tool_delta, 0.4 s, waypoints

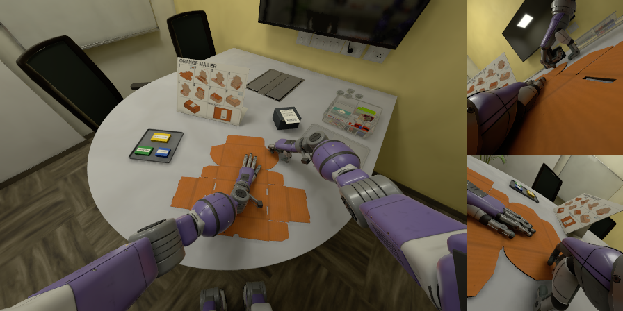R 215 613 471, -10 99 9, -77 -13 62, 27, tips 16 18 106, 16 76 108, 6 43 74, -10 40 66. L 77 669 387, 12 90 42, -22 43 -87, 31, tips 54 -105 73, 26 -146 94, 4 -157 98, -18 -147 94. Base. Head -6 52. Camera 1362, 0 79 62, 100 0 0

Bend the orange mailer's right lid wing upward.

R502506505500500500501t500500500i500500500m500500500r500500499 L497506510497498501498t501502503i501503504m502505506r501504505 B500500500 E500500
